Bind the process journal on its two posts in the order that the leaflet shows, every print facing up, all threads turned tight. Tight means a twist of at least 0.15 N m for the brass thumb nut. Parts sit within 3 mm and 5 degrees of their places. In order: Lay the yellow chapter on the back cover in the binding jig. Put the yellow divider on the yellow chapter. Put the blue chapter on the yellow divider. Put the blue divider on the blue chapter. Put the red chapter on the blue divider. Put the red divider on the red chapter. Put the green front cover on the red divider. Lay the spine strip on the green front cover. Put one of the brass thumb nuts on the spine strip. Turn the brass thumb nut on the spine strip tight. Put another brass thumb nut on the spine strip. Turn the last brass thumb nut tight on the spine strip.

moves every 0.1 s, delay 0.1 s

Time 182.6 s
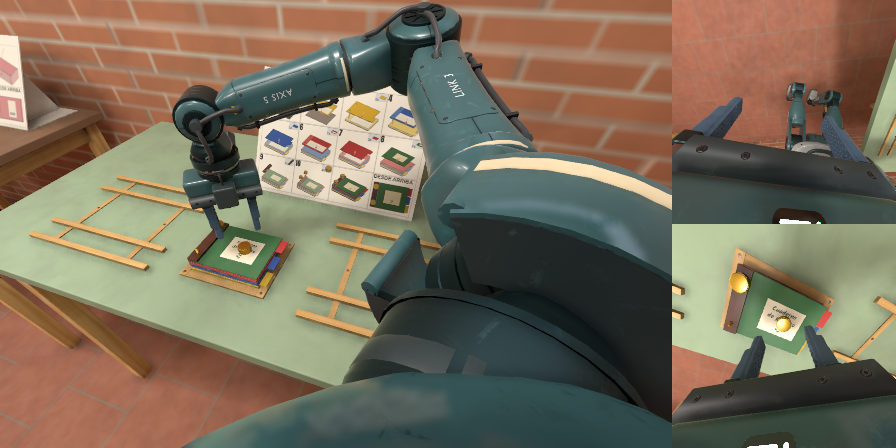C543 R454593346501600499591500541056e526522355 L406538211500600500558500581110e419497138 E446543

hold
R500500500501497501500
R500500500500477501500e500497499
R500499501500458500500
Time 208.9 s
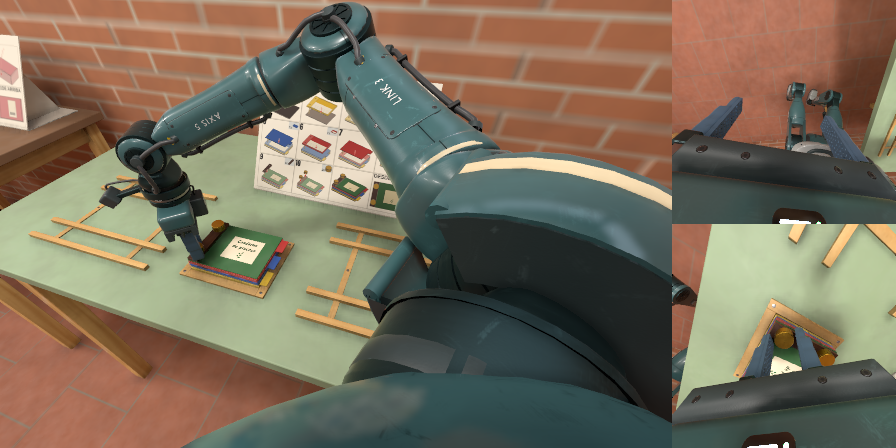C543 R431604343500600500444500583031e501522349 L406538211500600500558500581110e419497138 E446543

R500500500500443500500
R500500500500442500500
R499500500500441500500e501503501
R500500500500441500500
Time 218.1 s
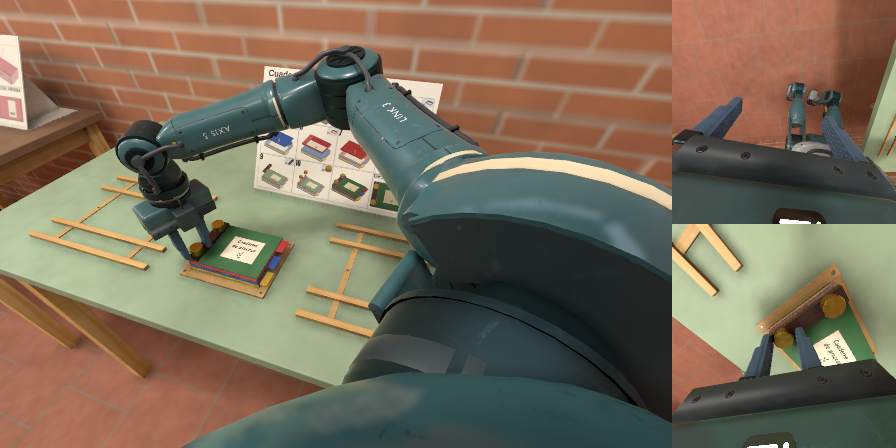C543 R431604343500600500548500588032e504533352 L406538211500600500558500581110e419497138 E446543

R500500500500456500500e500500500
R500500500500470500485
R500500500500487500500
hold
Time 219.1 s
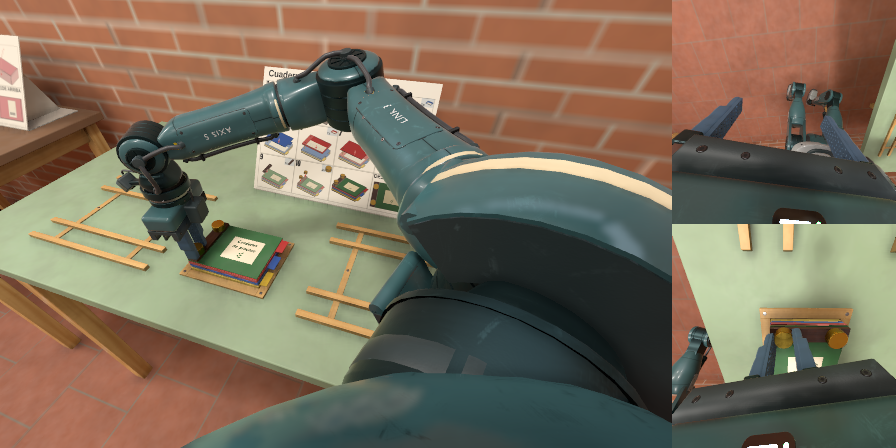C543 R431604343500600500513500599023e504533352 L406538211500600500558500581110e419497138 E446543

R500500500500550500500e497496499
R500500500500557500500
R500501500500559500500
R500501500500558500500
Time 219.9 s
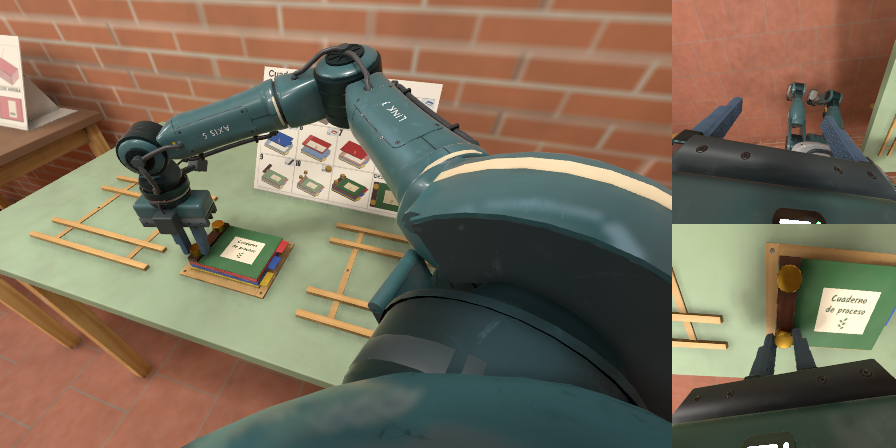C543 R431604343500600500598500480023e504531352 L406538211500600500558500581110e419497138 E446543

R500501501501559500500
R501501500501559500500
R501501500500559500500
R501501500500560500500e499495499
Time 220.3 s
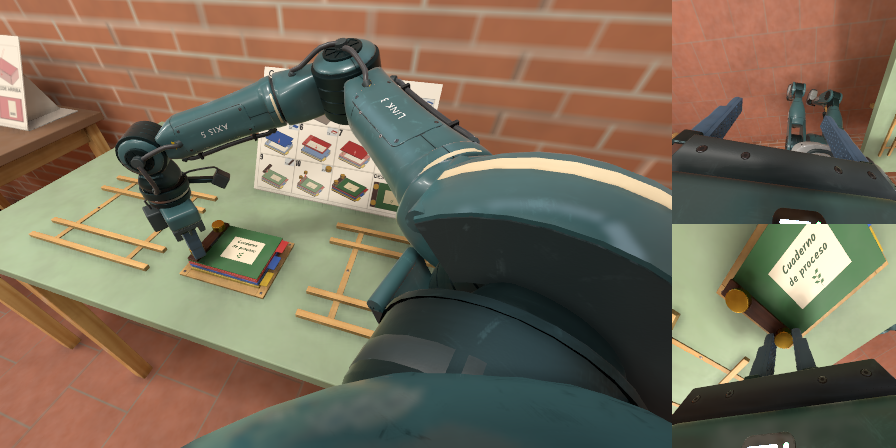C543 R431604343500600500536500407023e503530352 L406538211500600500558500581110e419497138 E446543

R501501500500559500500
R501501500500559500500
R501501500500559500500
R501501500500559499500e497494498
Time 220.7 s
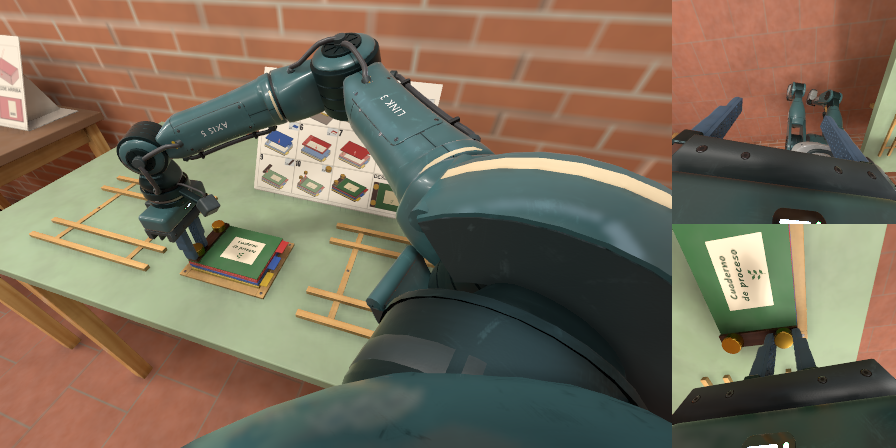C543 R431605343499600500460500408024e503528351 L406538211500600500558500581110e419497138 E446543

R500501500500560499500
R500501500500560500500
R500501500500560500500
R500501500500559500500
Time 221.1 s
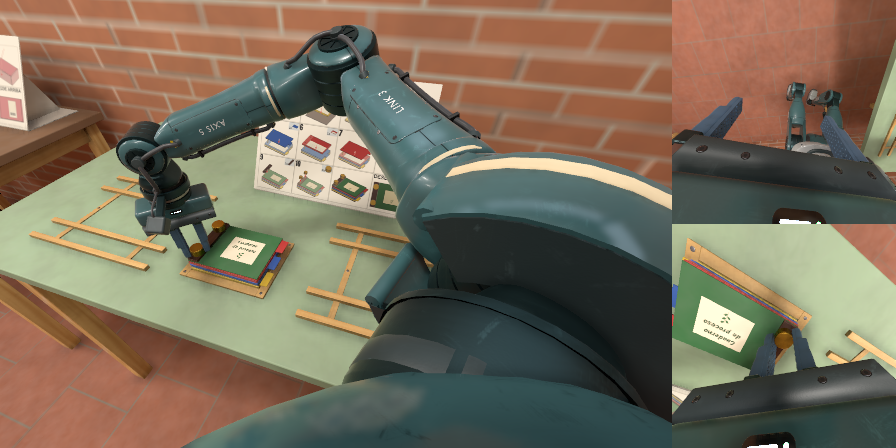C543 R431605343500600500401500484024e502526351 L406538211500600500558500581110e419497138 E446543

R500501500500560500500e498494498
R500501500500560500500
R500501500500560500500
R500500500500554500500
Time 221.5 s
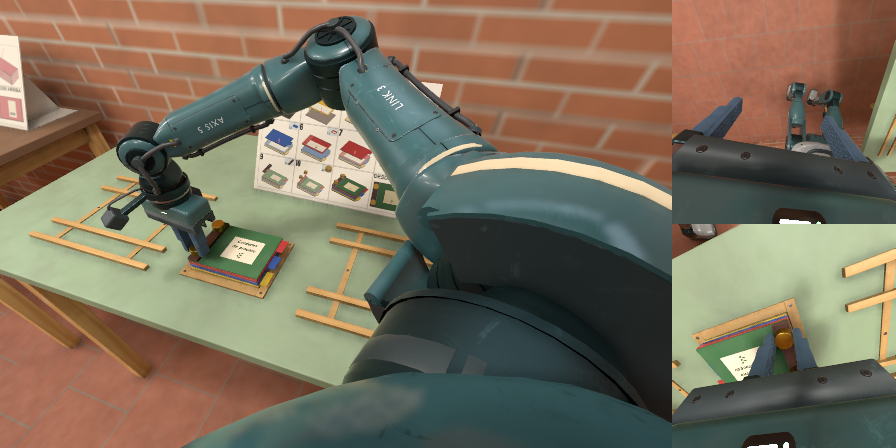C543 R431605343500600500419500558024e502524350 L406538211500600500558500581110e419497138 E446543

R500500500500545500500e497492497
R500500500500531500500
R500500500500515500500
hold
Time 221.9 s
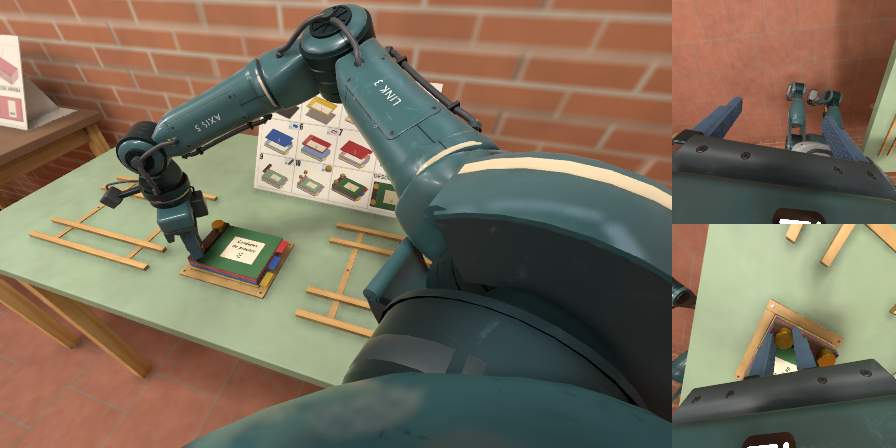C543 R431605343500600500463500593024e501522349 L406538211500600500558500581110e419497138 E446543

hold
R500500500500500500510
R500500500500500500508
hold
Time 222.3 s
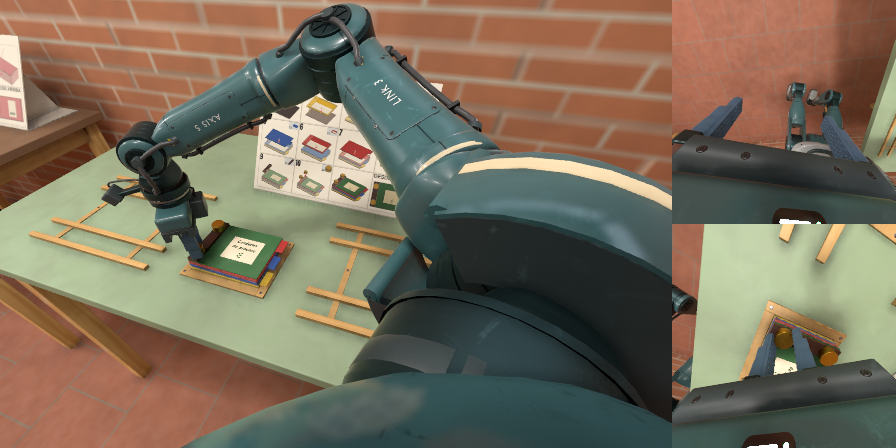C543 R431605343500600500464500593031e501522349 L406538211500600500558500581110e419497138 E446543

hold
R500500500500498500500
R500500500500488500500
R500500500500475500500
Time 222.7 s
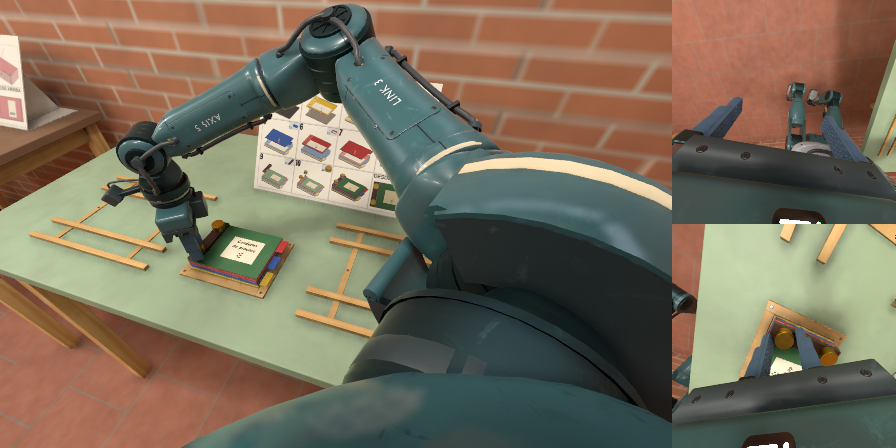C543 R431605343500600500457500590032e501522349 L406538211500600500558500581110e419497138 E446543

R500500500500462500500
R500500500500454500500
R500500500500450500500
R500500500500450500500
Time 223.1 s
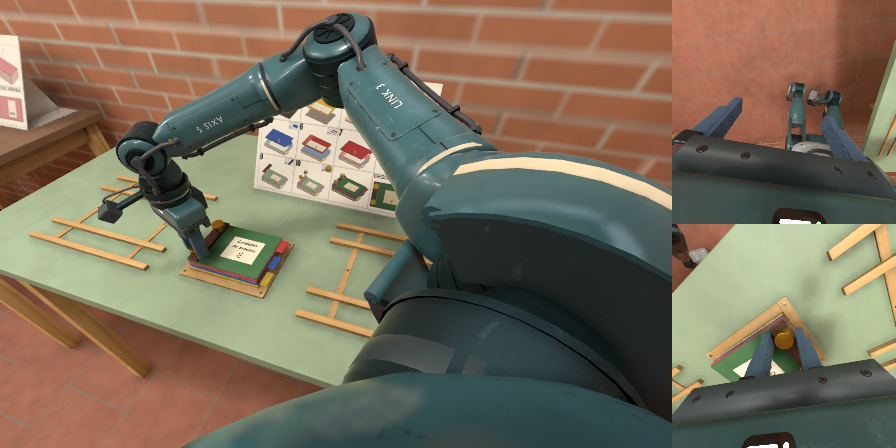C543 R431604343500600500411500545032e502524350 L406538211500600500558500581110e419497138 E446543

R500500500500450500500
R500500500500451500500
R500500500500458500500e500500500
R500500500500468500485
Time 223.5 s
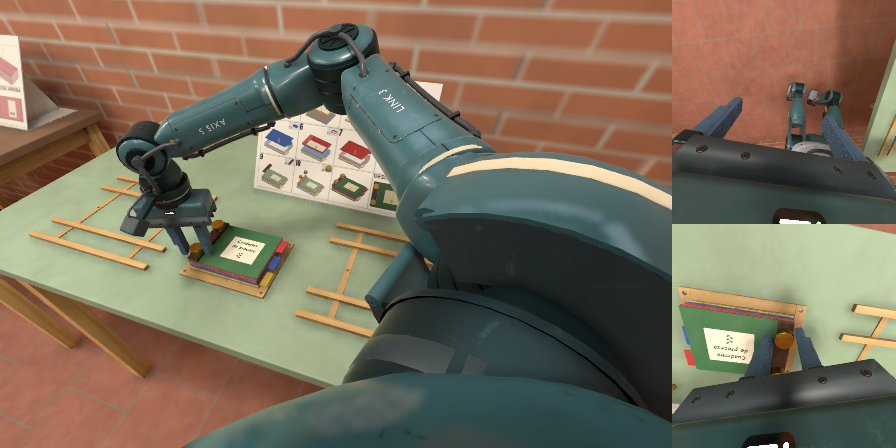C543 R431605343500600500403500476032e502526351 L406538211500600500558500581110e419497138 E446543

R500499500500482500500
R500500500
hold
R500500500500503500500
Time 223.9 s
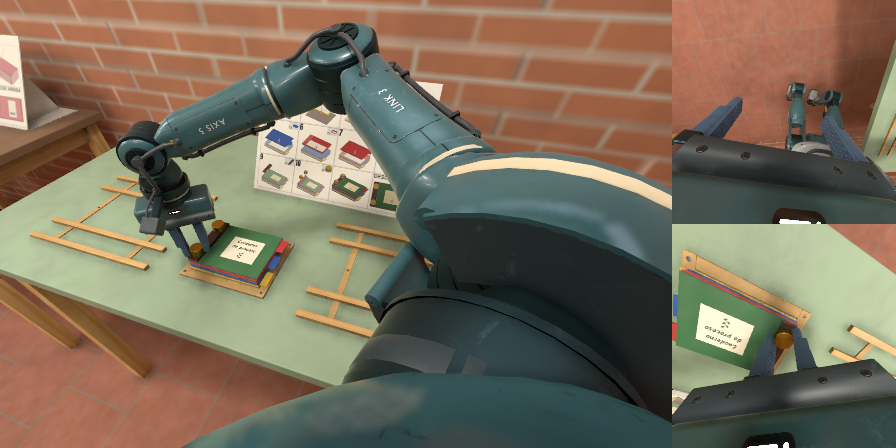C543 R431604343500600500408500461024e502526351 L406538211500600500558500581110e419497138 E446543

R500500500500513500500
R500501500500526500490
R500501500500538500500
R500501500500547500500
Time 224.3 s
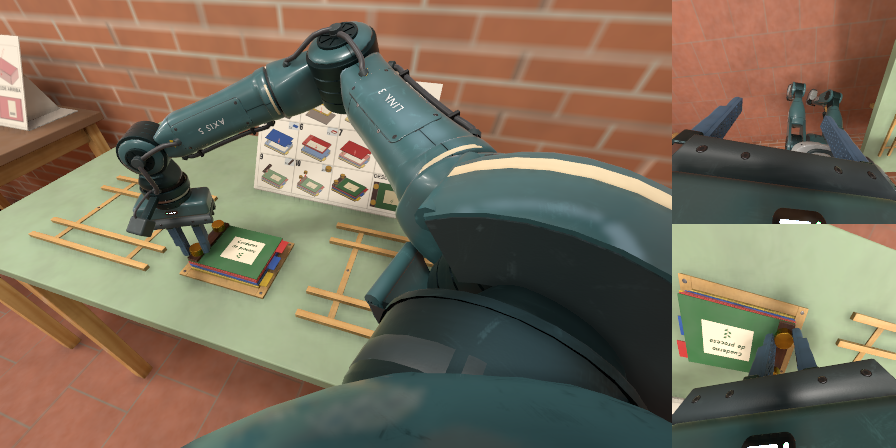C543 R431605343500600500400500495024e502526351 L406538211500600500558500581110e419497138 E446543

R500501500500550500500
R501500500500551500500e498493498
R501500501500551500500
R500500500500550500500
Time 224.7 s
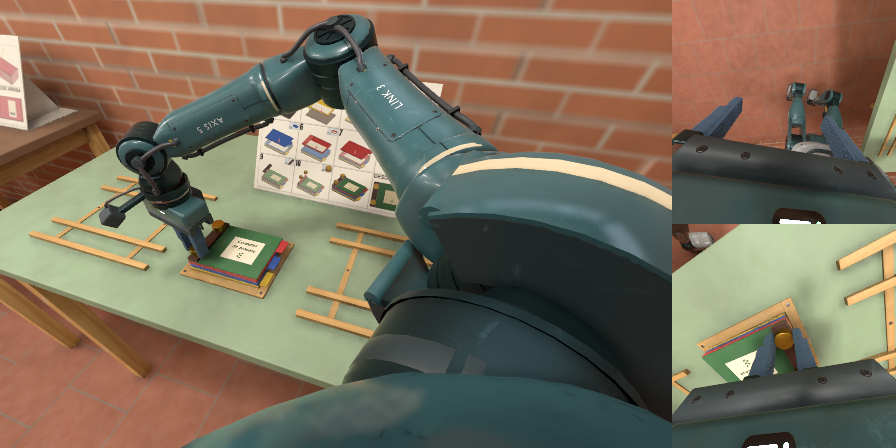C543 R431605343500600500424499565024e502523350 L406538211500600500558500581110e419497138 E446543

R501500500500543500500
R501500500500533500500
R500500500500519500500
R500500500500507500500
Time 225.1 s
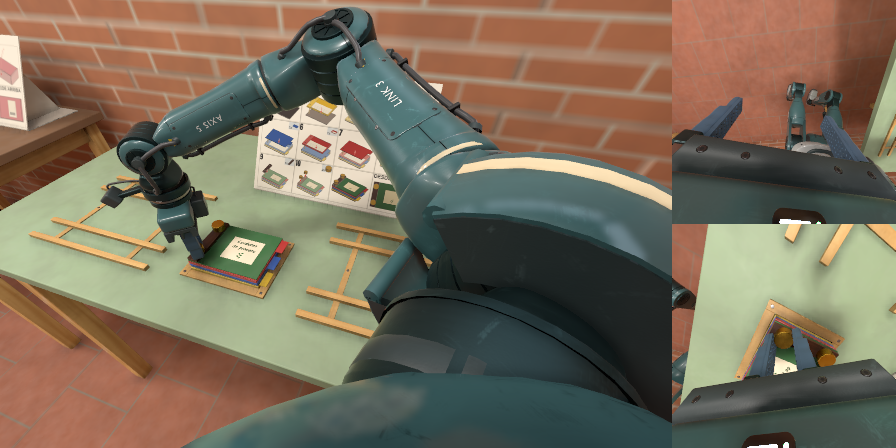C543 R431605343500600500462500593024e501522349 L406538211500600500558500581110e419497138 E446543

hold
hold
R500500500500501500511
hold
hold
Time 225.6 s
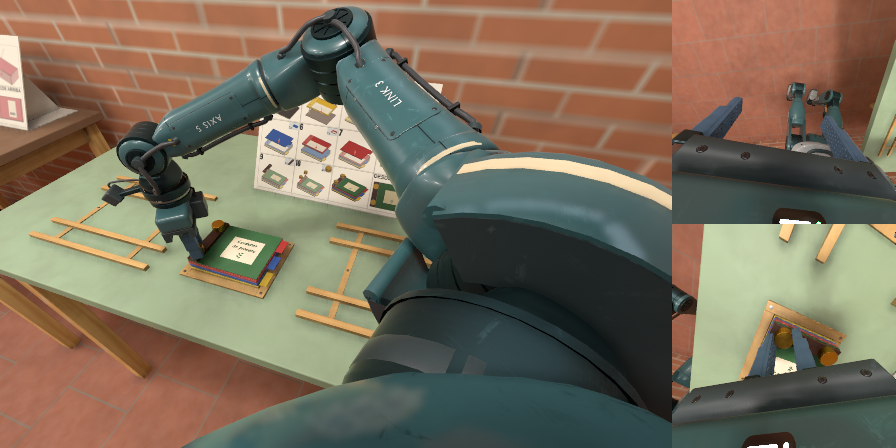C543 R431605343500600500464500593029e501522349 L406538211500600500558500581110e419497138 E446543

hold
R500497500
R500491500
R500489500
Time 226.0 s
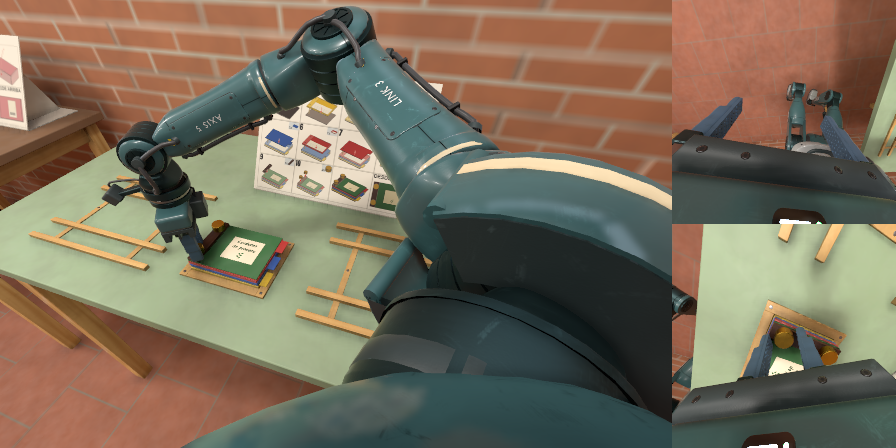C543 R431603343500600500464500593034e502522349 L406538211500600500558500581110e419497138 E446543

R500491500
R507487500500499500540
R519476500500498500540
R532468501500498500540
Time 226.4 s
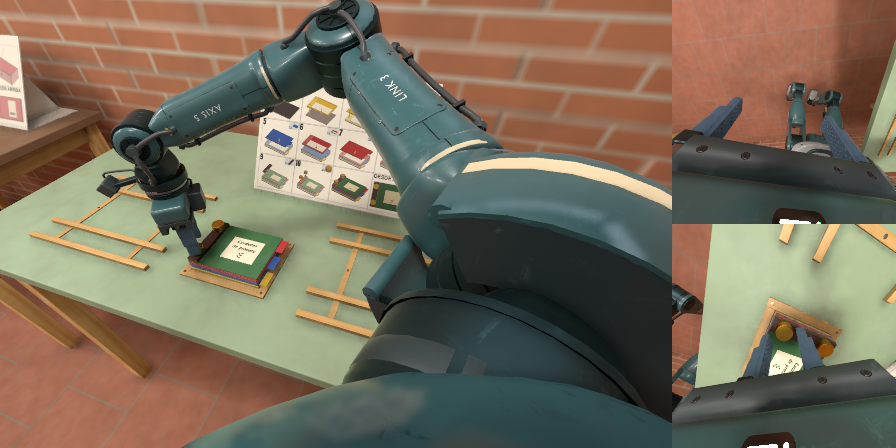C543 R435596343499600500463499593047e507518350 L406538211500600500558500581110e419497138 E446543

R542466502500499500540
R545472502500499499540
R543482501499500499540e544494502
R536491501499501499536
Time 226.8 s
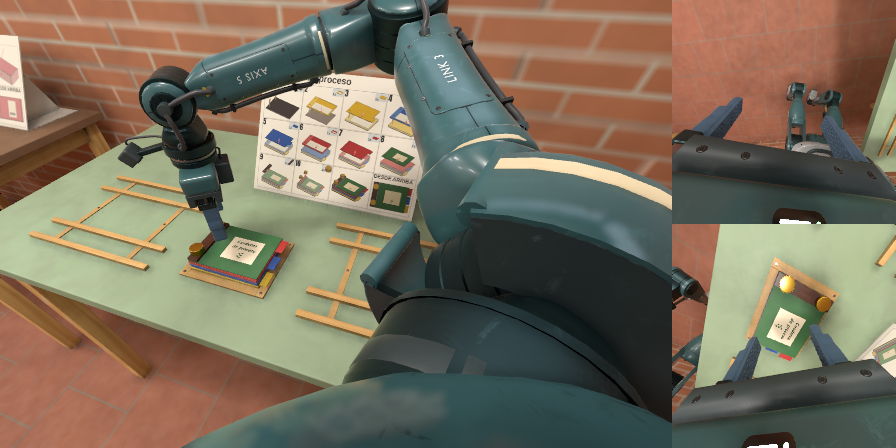C543 R454584344499600500462499592083e527514353 L406538211500600500558500581110e419497138 E446543

R527496501
R519499501500501499500
R512500501
R507500500500501500500
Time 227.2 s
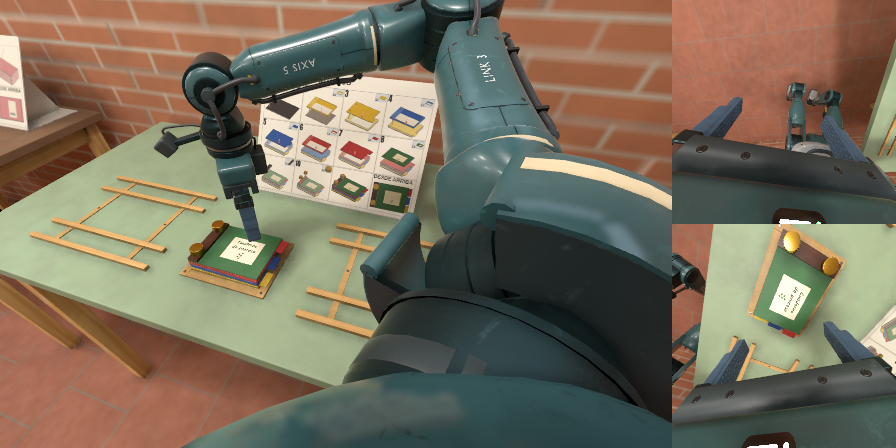C543 R462583345500600500463500593110e536515353 L406538211500600500558500581110e419497138 E446543

hold
hold
hold
hold
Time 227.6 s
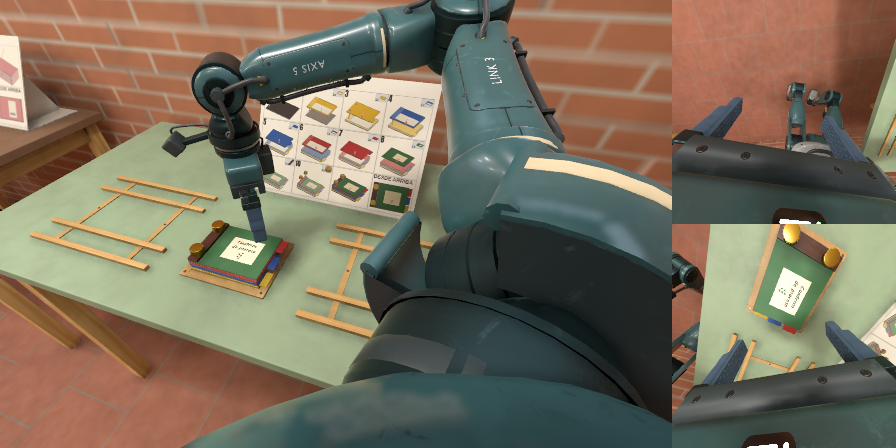C543 R463583345499600500464500593110e537516353 L406538211500600500558500581110e419497138 E446543

hold
hold
hold
hold
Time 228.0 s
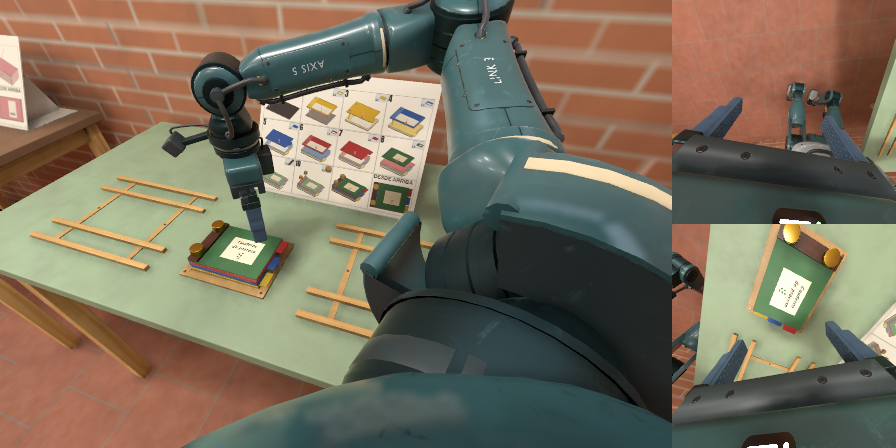C543 R463583345499600500464500593110e537516353 L406538211500600500558500581110e419497138 E446543

hold
hold
hold
hold
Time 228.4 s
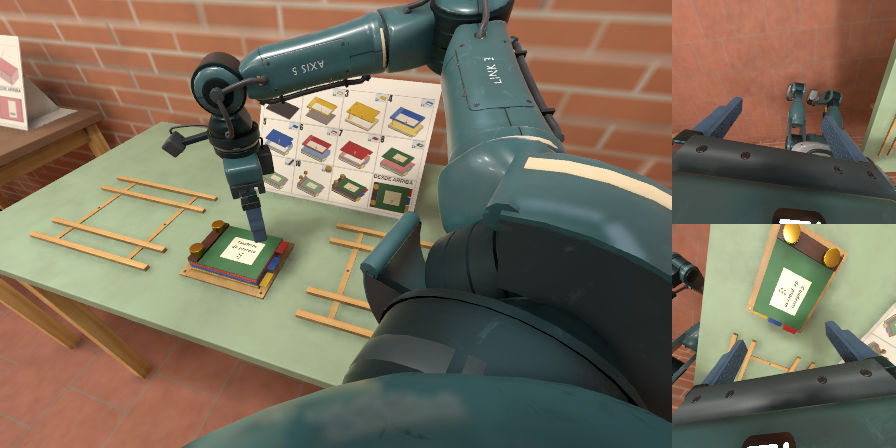C543 R463583345499600500464500593110e537516353 L406538211500600500558500581110e419497138 E446543

done
